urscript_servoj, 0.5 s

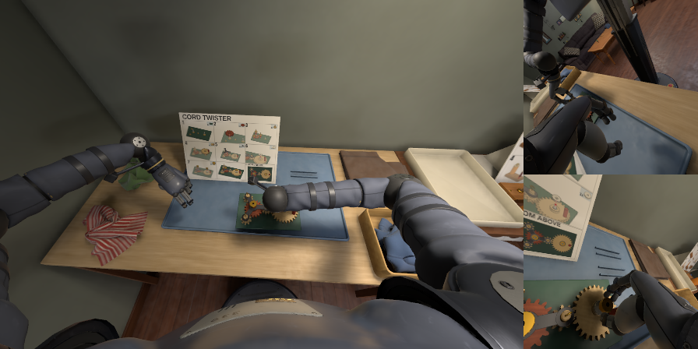R joints 55 31 -92 114 26 -109 128, 433 -138 83, 0 0 -100, 69 -73 0, 26, tips 14 25 124, 25 66 126, 6 67 125, -10 43 56, -22 42 51. L joints 71 51 -87 85 -64 83 79, 460 241 145, -1 0 -100, 64 77 0, 38, tips 15 -21 124, 24 -73 126, 6 -74 125, -10 -41 66, -21 -39 60. Torso joints 786. Camera 125 -8 690, 60 -7 -79, -12 -99 0
servoj([0.9575, 0.5430, -1.6007, 1.9961, 0.4552, -1.9065, 2.2419]) # right
rq_move(185) # right
set_thumb([0.014, 0.025, 0.124]) # right
set_index([0.025, 0.066, 0.126]) # right
set_middle([0.006, 0.067, 0.125]) # right
set_ring([-0.010, 0.043, 0.056]) # right
set_little([-0.022, 0.042, 0.051]) # right
servoj([1.2306, 0.8860, -1.5163, 1.4837, -1.1191, 1.4433, 1.3724]) # left
rq_move(155) # left
set_thumb([0.015, -0.021, 0.124]) # left
set_index([0.024, -0.073, 0.126]) # left
set_middle([0.006, -0.074, 0.125]) # left
set_ring([-0.010, -0.041, 0.066]) # left
set_little([-0.021, -0.039, 0.060]) # left
set_torso([0.786])

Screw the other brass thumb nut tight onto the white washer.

servoj([1.1860, 0.8611, -1.8877, 2.1454, 0.3153, -1.0570, 1.4624]) # right
rq_move(163) # right
set_thumb([0.014, 0.022, 0.124]) # right
set_index([0.023, 0.072, 0.125]) # right
set_middle([0.006, 0.071, 0.125]) # right
set_ring([-0.010, 0.041, 0.065]) # right
set_little([-0.021, 0.039, 0.058]) # right
servoj([1.2291, 0.8855, -1.5166, 1.4811, -1.1192, 1.4429, 1.3696]) # left
rq_move(154) # left
set_index([0.023, -0.073, 0.125]) # left
set_ring([-0.010, -0.041, 0.065]) # left
set_little([-0.022, -0.039, 0.059]) # left
